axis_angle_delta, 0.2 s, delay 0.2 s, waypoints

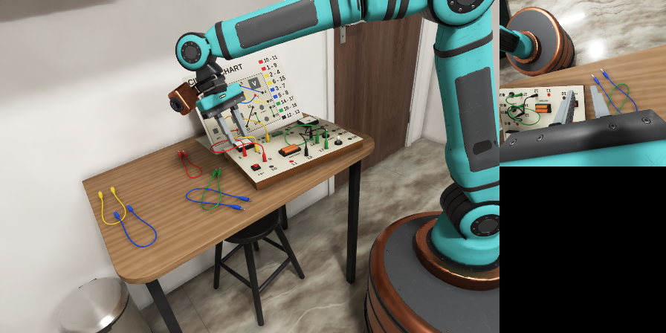R 204 625 955, -26 -24 -94, -41 90 -11, 30. Base. Camera -513 671 1298, 85 -8 -52, -18 -97 -15

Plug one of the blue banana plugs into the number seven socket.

position: -1.6 2.1 -12.3; rotation: -0.23 0.69 0.69 29.1
base: 0.0 0.0 0.0
